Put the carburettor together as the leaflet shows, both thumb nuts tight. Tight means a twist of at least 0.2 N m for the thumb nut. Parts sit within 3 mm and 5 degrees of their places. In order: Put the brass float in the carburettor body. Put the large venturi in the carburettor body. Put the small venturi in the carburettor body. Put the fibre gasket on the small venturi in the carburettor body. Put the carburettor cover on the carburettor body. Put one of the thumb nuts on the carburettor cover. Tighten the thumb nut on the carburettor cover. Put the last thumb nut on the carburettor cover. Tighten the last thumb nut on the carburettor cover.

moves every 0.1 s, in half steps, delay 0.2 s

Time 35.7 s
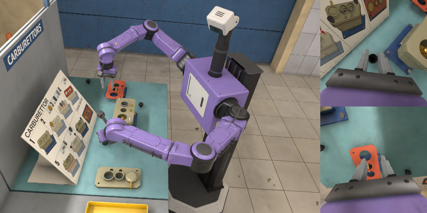C539 R446717541500600501400500501040e496659608 L454726458465576554584499555028e553686402

hold
hold
L500500500500500500490
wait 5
L500482500
L498462499
L493434503
L489416509500498500500
L492396526500496500500
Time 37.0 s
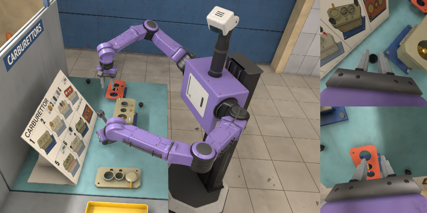C539 R446717541500600501400500501040e496659608 L454722458465576554584499555028e553684402

L499388543500492500500
L517394566
L536410584
L557436599499502502500
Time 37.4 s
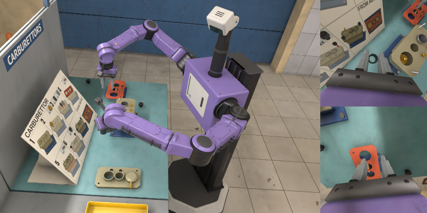C539 R446717541500600501400500501040e496659608 L453705462463576553582499557028e551675405

L571462604500504500500
L574488599500506500500
L569506586501506498500
L555516564500506500500
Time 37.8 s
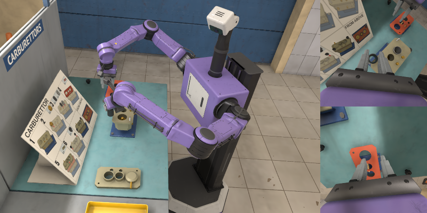C539 R446717541500600501400500501040e496659608 L462694479463576553582500557028e552670406

L537520541
L519514521
hold
L502502501
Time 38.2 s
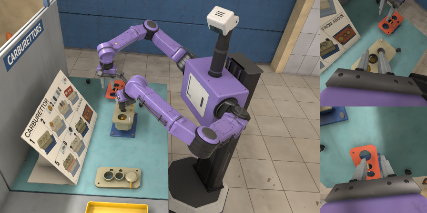C539 R446717541500600501400500501040e496659608 L471697490464576554584500555028e552670405

hold
L500500500
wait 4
L500502500
L500506500
L500508500
L500510500
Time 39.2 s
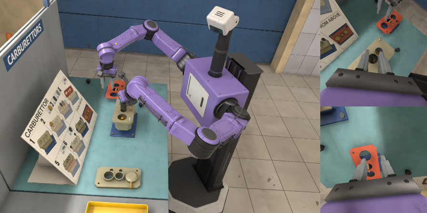C539 R446717541500600501400500501040e496659608 L472698490465576554584500555028e552670405

L500510500503500500500
L500512500
L501514498
L501514498
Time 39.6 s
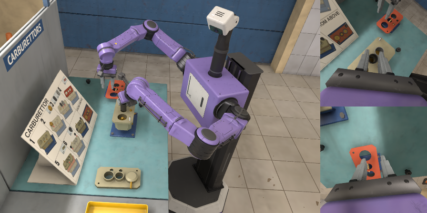C539 R446717541500600501400500501040e496659608 L471699490465576554584500555028e552671405

L501514498
L502514501
L502514501
L502514501
